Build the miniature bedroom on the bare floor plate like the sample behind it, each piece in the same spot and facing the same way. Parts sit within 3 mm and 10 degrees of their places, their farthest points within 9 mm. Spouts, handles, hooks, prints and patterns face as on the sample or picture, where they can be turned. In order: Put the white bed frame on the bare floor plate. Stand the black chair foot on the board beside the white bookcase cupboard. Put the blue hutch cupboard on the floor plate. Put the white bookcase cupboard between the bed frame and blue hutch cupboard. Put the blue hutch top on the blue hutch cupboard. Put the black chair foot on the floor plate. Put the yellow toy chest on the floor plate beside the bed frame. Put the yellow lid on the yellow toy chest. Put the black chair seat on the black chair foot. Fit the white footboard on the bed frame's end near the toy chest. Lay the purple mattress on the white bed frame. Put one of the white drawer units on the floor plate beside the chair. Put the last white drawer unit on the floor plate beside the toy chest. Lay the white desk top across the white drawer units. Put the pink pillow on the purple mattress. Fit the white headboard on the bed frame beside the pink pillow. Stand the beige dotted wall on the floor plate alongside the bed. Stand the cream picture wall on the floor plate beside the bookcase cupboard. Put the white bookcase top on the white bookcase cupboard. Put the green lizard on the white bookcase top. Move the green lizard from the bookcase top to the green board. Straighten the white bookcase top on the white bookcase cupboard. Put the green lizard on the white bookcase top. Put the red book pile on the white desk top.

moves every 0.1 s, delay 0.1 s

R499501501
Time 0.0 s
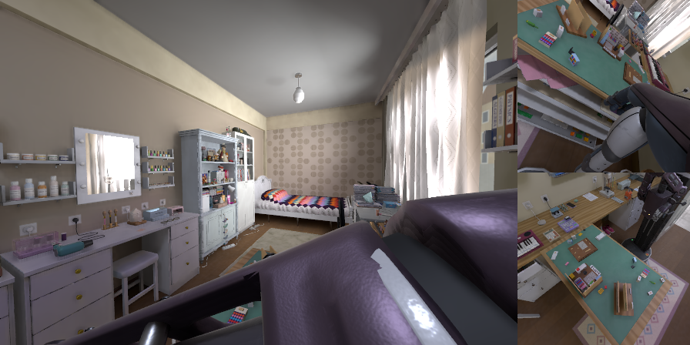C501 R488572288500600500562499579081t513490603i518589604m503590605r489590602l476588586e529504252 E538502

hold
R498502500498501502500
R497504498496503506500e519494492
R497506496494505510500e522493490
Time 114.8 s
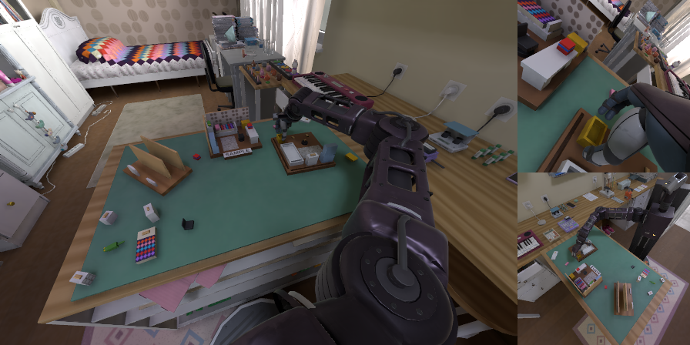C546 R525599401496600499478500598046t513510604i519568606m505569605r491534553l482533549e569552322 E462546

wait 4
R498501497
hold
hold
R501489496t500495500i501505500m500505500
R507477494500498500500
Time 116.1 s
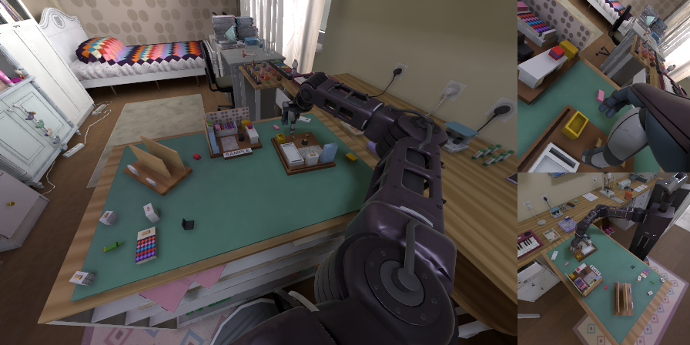C546 R535587397496600499473500596055t513506604i520573606m505573605r491533555l482533550e578550315 E462546

R547493479500494499500
R547495479500493499500
R547497479500493499500e520506478
R546498479499493500500
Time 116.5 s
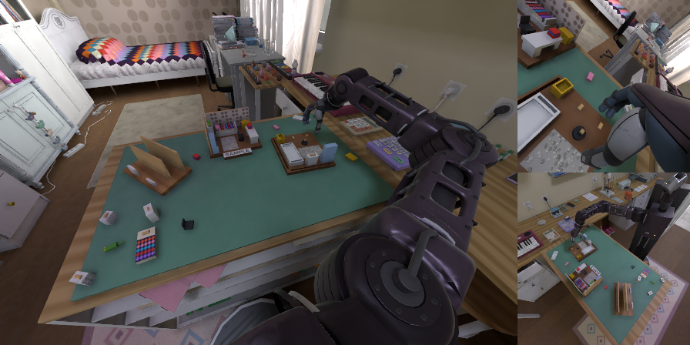C546 R553584390498600500465499594055t513506604i520573606m505573605r491533555l482533550e586550306 E462546

R546500480499494500500
R546503480500494499500
R544510480500494499500
R541518481500494499500
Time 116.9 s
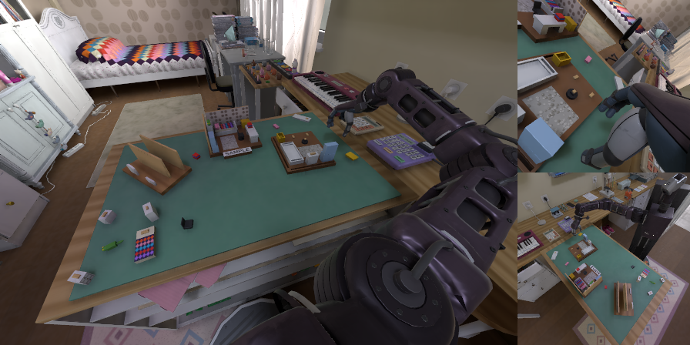C546 R576583381499600500456499590055t513506604i520573606m505573605r491533555l482533550e595551293 E462546

R532527485500495499500
R520534489500496499500
R509534493499497500500
R502528496
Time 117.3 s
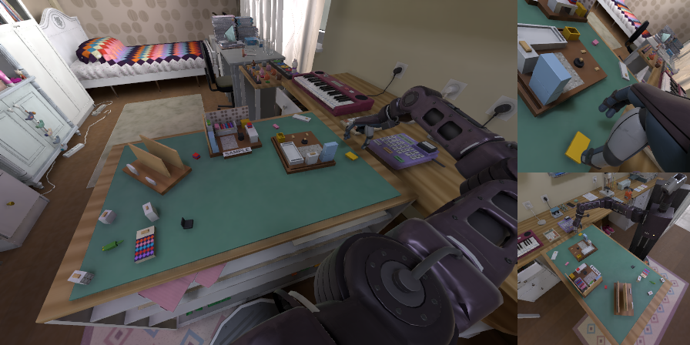C546 R589593376499600500450499587055t513506604i520573606m505573605r491533555l482533550e597552288 E462546

R498515497e493514511
hold
hold
hold
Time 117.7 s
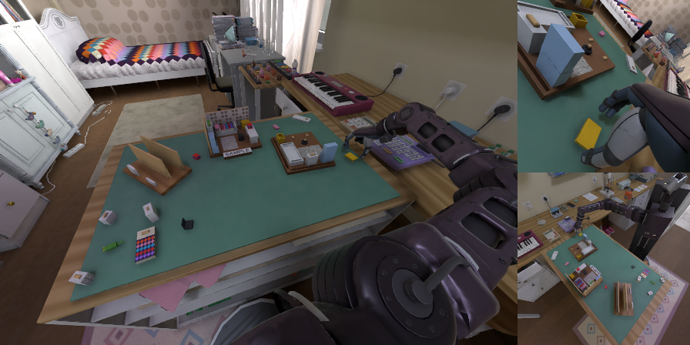C546 R590601375499600500449500586055t513506604i520573606m505573605r491533555l482533550e597557288 E462546

hold
hold
R496501499
hold
R496500499
